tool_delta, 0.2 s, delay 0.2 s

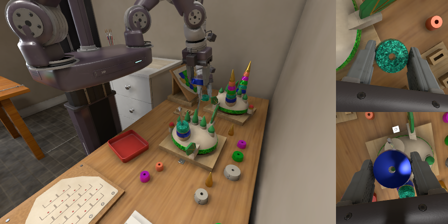R 115 209 589, 16 97 17, 79 -2 -62, 53. L 205 389 814, 10 88 -46, -98 0 -21, 47. Base. Camera 1251, -1 51 86, 100 3 0

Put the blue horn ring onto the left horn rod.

R508499502500500500490 L501500500500500500490 B500500500
